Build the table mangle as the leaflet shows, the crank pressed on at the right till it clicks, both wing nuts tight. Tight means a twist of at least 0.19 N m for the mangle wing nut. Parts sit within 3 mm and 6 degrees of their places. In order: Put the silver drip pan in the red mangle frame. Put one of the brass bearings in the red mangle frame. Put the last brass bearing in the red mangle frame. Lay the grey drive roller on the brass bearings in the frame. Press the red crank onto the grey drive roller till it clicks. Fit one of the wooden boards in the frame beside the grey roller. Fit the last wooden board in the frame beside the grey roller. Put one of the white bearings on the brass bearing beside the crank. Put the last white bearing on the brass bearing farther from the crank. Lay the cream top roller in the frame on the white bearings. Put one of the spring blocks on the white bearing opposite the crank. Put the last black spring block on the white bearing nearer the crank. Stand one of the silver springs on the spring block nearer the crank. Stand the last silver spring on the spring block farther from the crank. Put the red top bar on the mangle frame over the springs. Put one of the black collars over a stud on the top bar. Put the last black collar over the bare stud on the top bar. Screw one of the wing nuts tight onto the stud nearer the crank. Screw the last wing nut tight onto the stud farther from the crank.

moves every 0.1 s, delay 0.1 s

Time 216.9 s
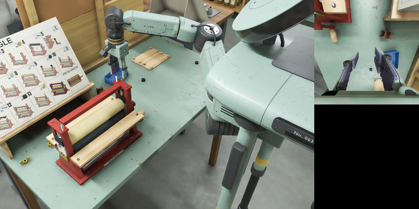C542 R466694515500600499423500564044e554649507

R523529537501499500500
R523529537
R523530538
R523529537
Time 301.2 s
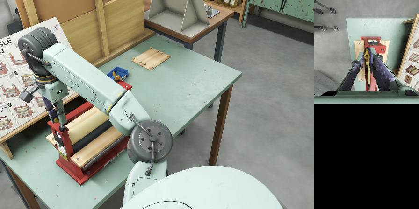C542 R433657407500600499423500564013e502632361

hold
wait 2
R499502500
R498503500500499501500
R498504501500495501500
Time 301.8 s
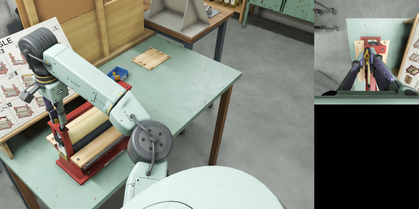C542 R433658407499600499423500564013e502633361

R499504501501491500500
R499504500501486500500
R500504500500483500500
R500503500500482500500
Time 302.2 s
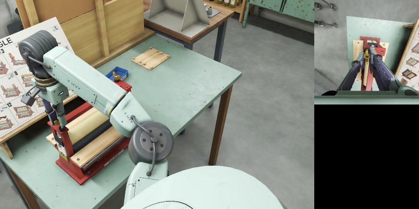C542 R432660407499600500414499551013e502634361

R500503500500482500500e501495499
R500503500500482500500
R500503500500484500500
R500504500500490500500
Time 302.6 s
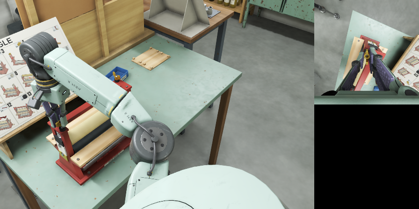C542 R432661407499600500404499527013e503634361

R500504500500494500500
R500504500
R500503500
hold
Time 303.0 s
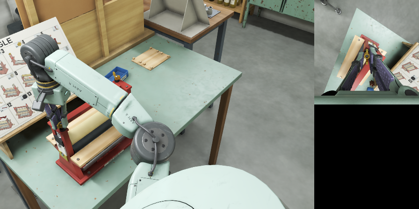C542 R432662407499600500402499519013e503635362

R500503500500504500500
R499503500500523500500
R499503500500543500500
R499503501499554500500
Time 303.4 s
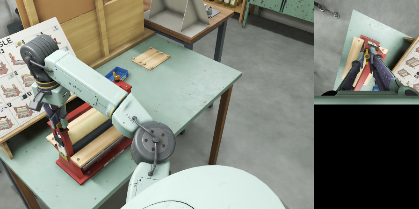C542 R432662407499600500412499548013e503634361

R500503501499556500500
R500503501499556500500
R500503501500556500500
R500503501500556499500
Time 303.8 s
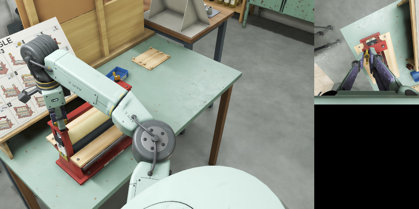C542 R432662407499600500473500596013e504630360

R500503501499556499500
R500503501499556500500
R500503501500557500500
R500503501500556499500
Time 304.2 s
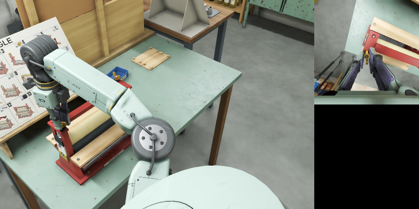C542 R432662407499600500551501586013e504627358

R500503501499556499500
R501503501499556500500e500496498
R501503501499556500500
R501503501499557500500e502505502
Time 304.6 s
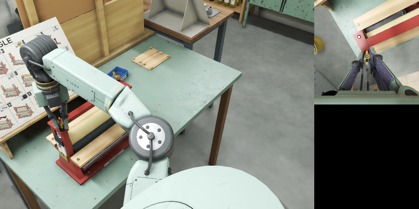C542 R432662407499600500597501523013e504624356

R501503500499556499500
R501503500499556499500e500501501
R501503500499555499500e501504502
R501503500499555500500
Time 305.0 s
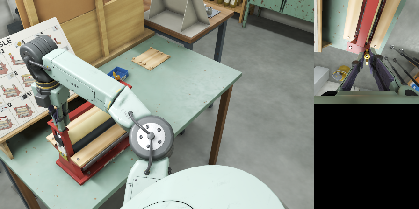C542 R432662407499600500584501445013e504625357

R501503500499555500500e501501500
R501503500499557499500e500503501
R501503500499556499500
R501503500499556500500
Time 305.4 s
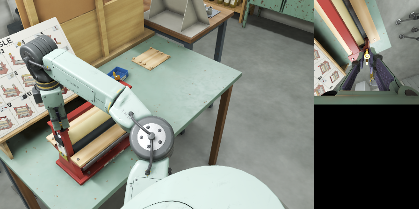C542 R432662407499600500519500402013e504624356

R501503500499552500500
R500503500499534500500
hold
hold
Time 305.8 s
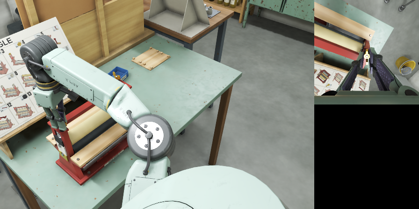C542 R432662407499600500470500404013e503621355

hold
R499502500
R499501500499501500531
hold
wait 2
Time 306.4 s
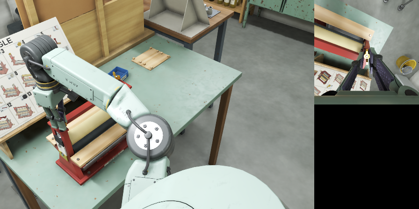C542 R432662407499600500470500405013e503621355

hold
hold
hold
hold
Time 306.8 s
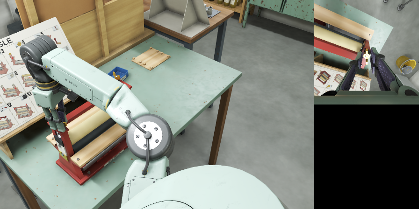C542 R432663407499600500470499405030e503622355

hold
hold
R500500500500496500500
R500500500500477500500
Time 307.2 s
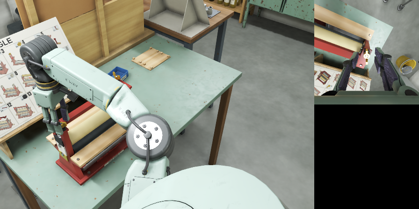C542 R432663407499600499470499405045e503622355

R500500500500456500500
R500501500501445500500
R500500500501443500500
R500500500500443500500
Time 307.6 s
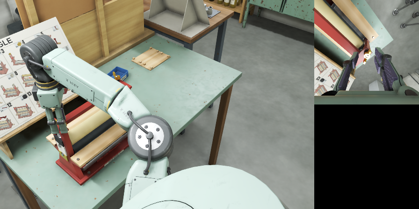C542 R432663407499600500533500405045e503625357

R499500500500443500500
R500501500501444500500
R500500500501443500500
R500500500500442500500
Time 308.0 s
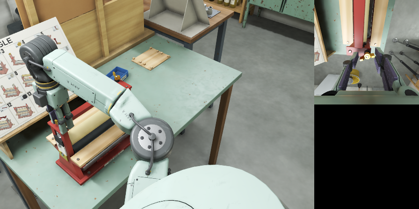C542 R432663407499600500592501461045e503630359

R500500500500444500500
R500501500500443500500
R500500500500442500500
R500500500500444500500
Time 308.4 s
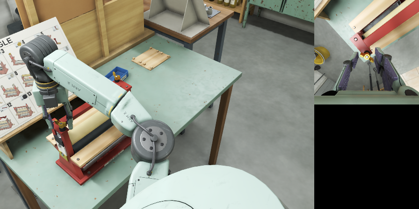C542 R432663407500600499591501542045e503633361

R500500500501444501500
R500500499501444501500
R500500500500443500500e499500500
R500501500500444500500
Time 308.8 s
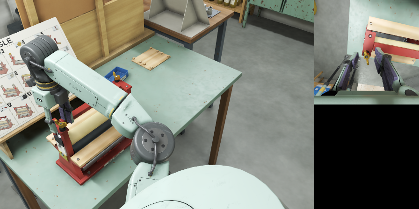C542 R432663407499600500530500595045e503635362

R500500500501442500500
R500500500501443500500e500502501
R500500500500444500500e500495498
R500500500500443500500
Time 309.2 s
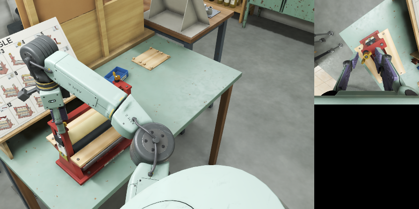C542 R432663407499600500449500586045e503635362

R500500500501443500500
R500500500501443500500e499502501
R500500500500444500500e500495498
R500499500500443500500
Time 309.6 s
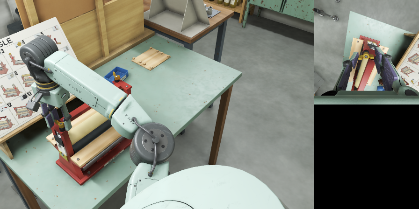C542 R432663407499600500402499519045e502635362

R500500500500443500500
R500501500501442500500
R500501500501447500500
R500499500500467500500
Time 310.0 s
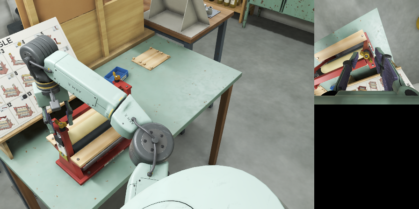C542 R432663407499600500419499441045e502637362

R500500500500487500500
R500500500500498500500
R500500500500500500460
R499500500500500500460
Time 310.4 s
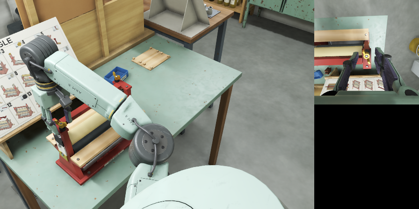C542 R432663407499600500433499426045e502637363

R500500500500500500460
R500500500500500500462
hold
hold
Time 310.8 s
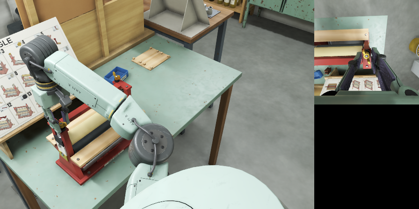C542 R432663407499600500433499426018e502637363

hold
hold
hold
hold
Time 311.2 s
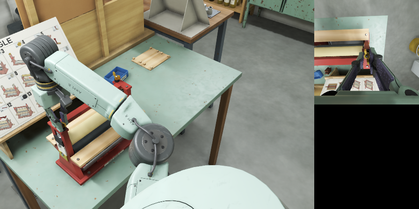C542 R432663407500600500433500426014e502637363

R499500500500504500500
R499500500500523500500
R499500500499544500500
R499500500499554500500
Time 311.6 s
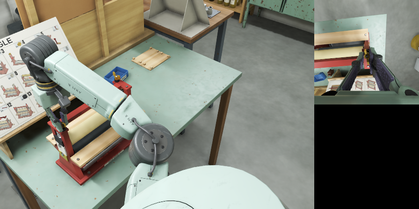C542 R432663407500600500418500443013e502636362

R499500500500557500500
R499500500500557500500
R499500500500556500500
R498500500500557500500
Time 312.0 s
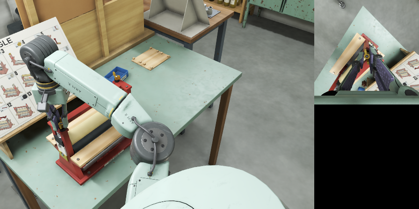C542 R432663407500600499402500521013e503634361

R498500500500557500500e501489495
R498500500500558500500
R498500501500558501500
R498500501500556501500
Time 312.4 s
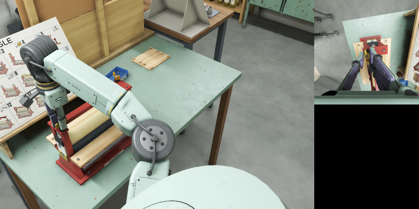C542 R432663407500600499449500586013e503630359

R498500501500557500500
R498500501500558500500
R498500501500558500500
R498500501500558500500e499494497
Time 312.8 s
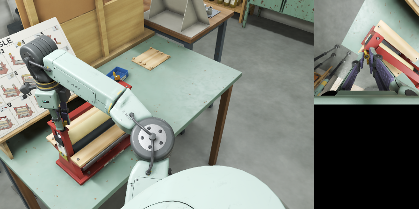C542 R432663407500600499529501596013e503626357

R499500501500558500500e500498499
R499500501500558500500
R499500501500558500500e500501500
R499500501500557500500
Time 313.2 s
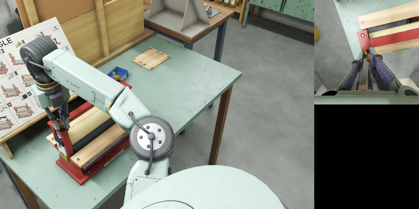C542 R432663407500600500590501543013e504625357

R499500501500557500500e499499500
R499500501500558500500e500502501
R500500501499558500500
R500500501499558500500e499500500
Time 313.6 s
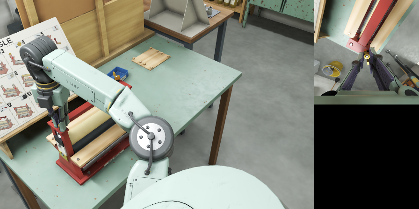C542 R432663407499600500593501463013e503625357

R500500501500558500500e500501501
R500500501500557500500
R500500500499556500500e499501501
R500500500499556500500
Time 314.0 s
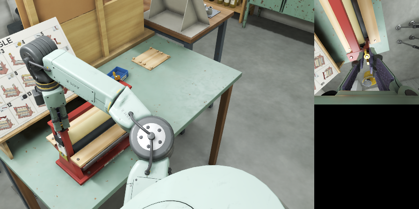C542 R432663407499600500534500406013e504625357

R500500500499553500500
R500500500499533500500
R499500500499513500500
hold
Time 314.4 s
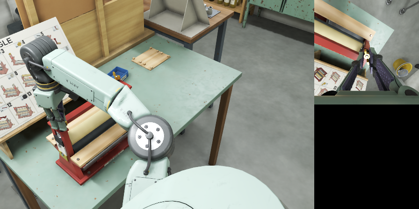C542 R432663407499600500475500403013e503623355

hold
R499500500500499500531
hold
hold
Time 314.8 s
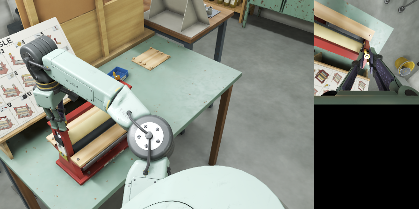C542 R432663407499600500474500403016e503623355

hold
hold
hold
R500500500500496500500
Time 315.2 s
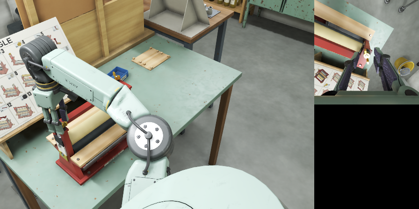C542 R432663407499600500474500403045e503623356

R500500500500477500500e501508504
R500500500500456500500
R500500500500445500500
R500500500501443500500
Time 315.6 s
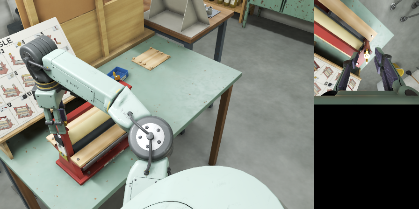C542 R432663407499600499517500401044e503626358

R500500500501444500500
R500501500500443500500
R500500500500443500500
R500500500500443500500
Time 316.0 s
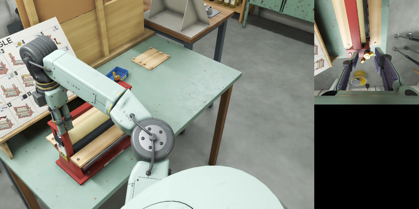C542 R432663407499600499584500446044e503630359

R500500500501443500500
R500501500500442500500
R500500500500442500500
R500500500500444501500
